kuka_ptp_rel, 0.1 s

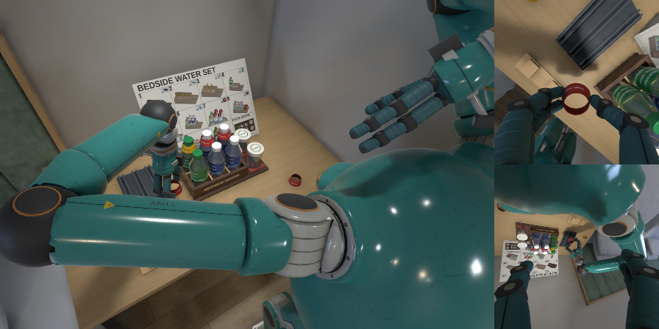R joints 139 28 -28 123 109 -97 21, 107 92 525, 32 54 -78, -59 76 28, 126, tips 0 -75 146, 12 74 147, -12 74 147. L joints 71 99 -65 122 -83 77 6, 365 370 165, 1 -1 -100, 81 -58 1, 36, tips 0 27 145, 12 -25 146, -12 -27 147. Torso joints 472. Base. Camera -110 411 775, 58 -32 -75, -39 -92 9

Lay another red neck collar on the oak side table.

L: PTP_REL {A1 -2.57, A2 2.88, A3 -1.06, A4 -0.37, A5 0.11, A6 -3.24, A7 -3.66}
L: GRIP(21.1)
